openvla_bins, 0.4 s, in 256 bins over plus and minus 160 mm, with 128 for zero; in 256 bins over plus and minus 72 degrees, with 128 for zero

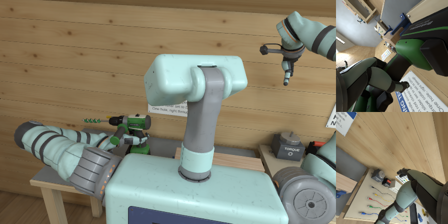R 416 -105 739, 13 93 33, 51 -35 79, 81, tips 13 -31 89, 18 110 90, 4 110 91. L -132 109 1041, 34 -34 88, -93 -23 27, 45, tips 30 -13 104, 16 -76 107, 4 -65 105. Base. Camera 776, 5 -90 -43

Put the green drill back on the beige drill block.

128 128 128 128 128 128 253 128 128 128 128 128 128 128 128 128 128 130 129 128 128 128 96 128 128 128 128 128 128 128 128 128 128 128 128
